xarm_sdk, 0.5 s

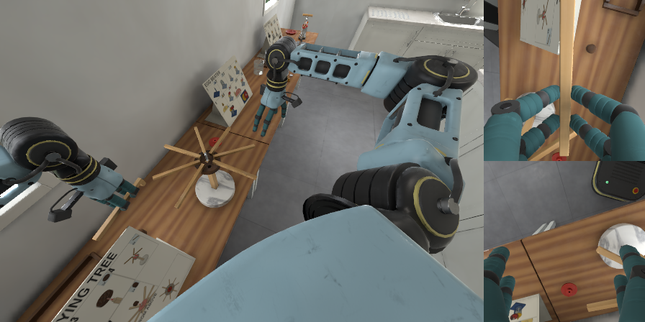R 443 -391 339, -1 0 -100, -26 97 0, 112, tips 18 -66 131, 19 67 131, -19 66 131, -19 -66 131. L 428 124 330, 0 1 -100, 75 66 1, 6, tips 19 12 130, 19 -10 130, -19 -11 130, -19 12 130. Base. Camera 114 -42 740, 48 -33 -81, -56 -83 0
right.set_servo_cartesian([442.9, -390.9, 338.8, 179.7, -0.6, -165.0])
right.set_gripper_position(850)
right.move_thumb(18.3, -66.3, 131.3)
right.move_index(18.6, 66.6, 131.5)
right.move_middle(-18.6, 65.8, 131.5)
right.move_ring(-18.6, -65.8, 131.1)
left.set_servo_cartesian([428.0, 124.1, 330.0, 179.6, -0.4, 131.3])
left.set_gripper_position(49)
left.move_thumb(18.6, 12.2, 129.8)
left.move_index(18.6, -10.5, 130.3)
left.move_middle(-18.6, -10.8, 130.4)
left.move_ring(-18.6, 11.8, 130.5)
base.move(0.0, 0.0, 0.0)

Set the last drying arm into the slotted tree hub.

right.set_servo_cartesian([442.6, -391.4, 338.5, 179.7, -0.5, -165.0])
right.move_thumb(18.2, -66.2, 130.9)
right.move_index(18.6, 66.5, 131.5)
right.move_middle(-18.6, 65.9, 131.0)
right.move_ring(-18.6, -65.9, 131.0)
left.set_servo_cartesian([403.7, -27.4, 330.2, 180.2, 0.1, 156.2])
left.set_gripper_position(0)
left.move_thumb(18.6, 1.8, 125.1)
left.move_index(18.6, 6.6, 122.2)
left.move_middle(-18.6, 6.4, 122.0)
left.move_ring(-18.6, -6.9, 121.3)
